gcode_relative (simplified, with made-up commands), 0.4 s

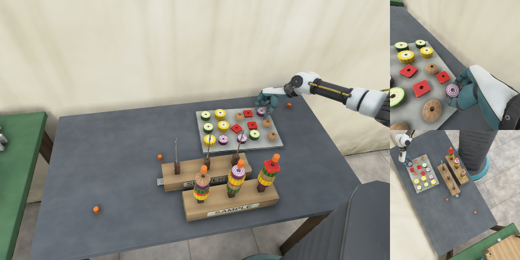R 424 -552 34, 12 33 -94, 94 -34 0, 20, tips 15 21 124, 15 68 125, 7 44 72, -10 40 64, -22 40 58. Base. Camera 327 265 791, 29 -58 -76, -87 -48 4

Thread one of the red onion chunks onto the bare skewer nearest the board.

G91 G1 X-0.4 Y42.3 Z64.6 A-0.1 B0.0 C6.2 S4.6
M100 (thumb) 0.1 -1.0 0.4
M100 (index) 0.0 0.3 1.0
M100 (middle) 0.1 0.2 -4.5
M100 (ring) 0.1 -0.3 -4.4
M100 (little) 0.2 0.5 -1.6
